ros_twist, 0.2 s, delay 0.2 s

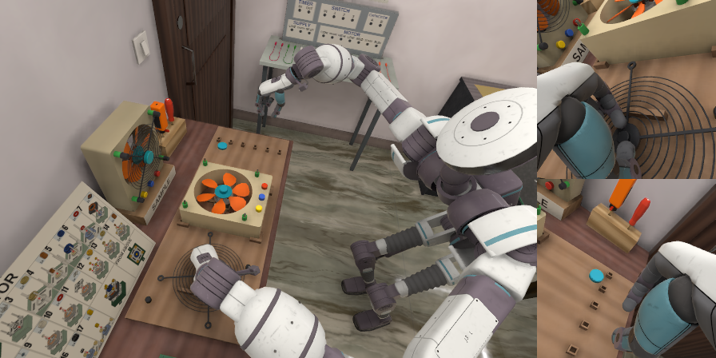R 620 -490 1016, -1 -1 -100, 94 -35 0, 13, tips 22 34 153, 23 82 154, 9 54 93. L 881 80 851, 0 0 -100, -34 94 0, 10, tips 24 -37 133, 26 -80 135, 8 -54 93. Base. Camera 860 443 1697, -20 -64 -74, -98 17 11

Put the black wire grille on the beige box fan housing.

right_twist: {linear: {x: 0.000, y: 0.000, z: 0.000}, angular: {x: 0.00, y: 0.00, z: 0.00}}
right_gripper: {position: 0.013}
right_thumb: {thumb_x: 0.000, thumb_y: 0.000, thumb_z: 0.000}
right_index: {index_x: 0.000, index_y: 0.000, index_z: 0.000}
right_middle: {middle_x: 0.000, middle_y: 0.000, middle_z: 0.000}
left_twist: {linear: {x: 0.000, y: 0.000, z: 0.000}, angular: {x: 0.00, y: 0.00, z: 0.00}}
left_gripper: {position: 0.004}
left_thumb: {thumb_x: 0.000, thumb_y: -0.010, thumb_z: 0.000}
left_index: {index_x: -0.002, index_y: 0.014, index_z: 0.000}
left_middle: {middle_x: 0.000, middle_y: 0.000, middle_z: 0.000}
cmd_vel: {linear: {x: 0.000, y: 0.000}, angular: {z: 0.00}}
